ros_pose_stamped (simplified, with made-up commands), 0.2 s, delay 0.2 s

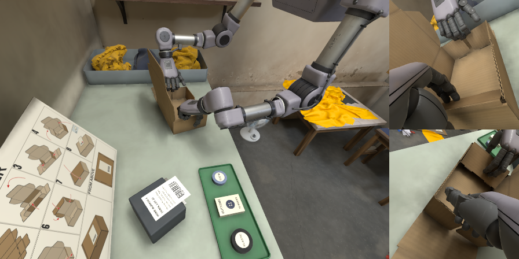R 480 -195 67, 2 -23 -97, -5 97 -23, 0, tips 64 95 80, 24 82 106, 5 84 111, -14 80 107, -33 69 91. L 466 78 53, 7 -11 -99, -51 85 -13, 49, tips 15 -17 124, 23 -77 125, 5 -85 125, -11 -40 65, -27 -38 60. Base. Camera 669 617 566, -28 -66 -70, -94 33 7
right_pose: {position: {x: 0.4796, y: -0.1951, z: 0.0672}, orientation: {x: -0.027, y: 0.993, z: -0.118, w: 0.007}}
right_gripper: {position: 0.0000}
right_thumb: {thumb_x: 0.0641, thumb_y: 0.0953, thumb_z: 0.0801}
right_index: {index_x: 0.0242, index_y: 0.0821, index_z: 0.1062}
right_middle: {middle_x: 0.0050, middle_y: 0.0837, middle_z: 0.1109}
right_ring: {ring_x: -0.0140, ring_y: 0.0797, ring_z: 0.1066}
right_little: {little_x: -0.0330, little_y: 0.0687, little_z: 0.0910}
left_pose: {position: {x: 0.4661, y: 0.0777, z: 0.0530}, orientation: {x: -0.266, y: 0.962, z: -0.062, w: 0.019}}
left_gripper: {position: 0.0486}
left_thumb: {thumb_x: 0.0151, thumb_y: -0.0174, thumb_z: 0.1242}
left_index: {index_x: 0.0232, index_y: -0.0766, index_z: 0.1252}
left_middle: {middle_x: 0.0050, middle_y: -0.0854, middle_z: 0.1251}
left_ring: {ring_x: -0.0113, ring_y: -0.0399, ring_z: 0.0654}
left_little: {little_x: -0.0270, little_y: -0.0375, little_z: 0.0600}
base: {forward: 0.0000, left: 0.0000, turn_left: 0.000}

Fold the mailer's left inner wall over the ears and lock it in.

right_pose: {position: {x: 0.4773, y: -0.1958, z: 0.0655}, orientation: {x: -0.028, y: 0.992, z: -0.124, w: 0.004}}
right_thumb: {thumb_x: 0.0642, thumb_y: 0.0953, thumb_z: 0.0801}
right_index: {index_x: 0.0242, index_y: 0.0821, index_z: 0.1067}
right_middle: {middle_x: 0.0050, middle_y: 0.0836, middle_z: 0.1108}
right_ring: {ring_x: -0.0140, ring_y: 0.0796, ring_z: 0.1069}
right_little: {little_x: -0.0329, little_y: 0.0685, little_z: 0.0909}
left_pose: {position: {x: 0.4658, y: 0.0770, z: 0.0484}, orientation: {x: -0.268, y: 0.963, z: 0.013, w: -0.002}}
left_gripper: {position: 0.0450}
left_thumb: {thumb_x: 0.0151, thumb_y: -0.0215, thumb_z: 0.1243}
left_index: {index_x: 0.0233, index_y: -0.0790, index_z: 0.1252}
left_middle: {middle_x: 0.0050, middle_y: -0.0852, middle_z: 0.1256}
left_ring: {ring_x: -0.0113, ring_y: -0.0393, ring_z: 0.0660}
left_little: {little_x: -0.0270, little_y: -0.0375, little_z: 0.0603}
